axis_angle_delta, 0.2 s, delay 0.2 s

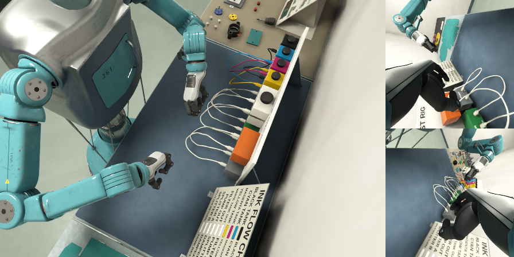R 429 -230 215, 42 0 -91, -1 100 0, 17, tips 17 24 106, 17 69 108, 7 44 74. L 431 35 219, 52 0 -85, -1 100 -1, 18, tips 17 -24 106, 17 -70 107, 7 -44 74. Base. Camera 571 -446 1088, -14 41 -90, 90 43 6

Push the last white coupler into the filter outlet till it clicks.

right position: -0.2 -0.4 0.7; rotation: 0.15 0.98 0.15 0.2; gripper: 1.7; thumb: -0.1 0.1 0.1; index: -0.1 0.0 0.0; middle: 0.0 0.0 0.0
left position: -0.5 0.4 0.4; rotation: 0.37 0.93 0.00 0.4; gripper: 1.8; thumb: 0.0 0.0 0.0; index: 0.0 -0.1 0.0; middle: 0.0 0.0 0.0
base: 0.0 0.0 0.0
